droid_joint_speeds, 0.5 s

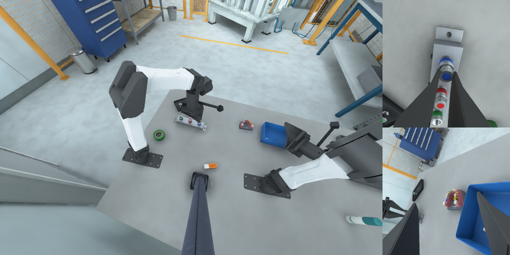R joints -55 2 140 66 18 106, 316 -360 981, 70 67 -27, 35 -64 -69, 75. L joints 39 13 102 66 90 119, 303 56 919, -1 1 -100, -99 17 2, 17. Camera -93 15 1481, 52 11 -85, 22 -98 0

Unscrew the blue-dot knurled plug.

[0.00, 0.00, 0.00, 0.00, 0.00, 0.00, 0.00, 0.00, 0.00, 0.01, -0.01, 0.00, -0.08, 0.58]
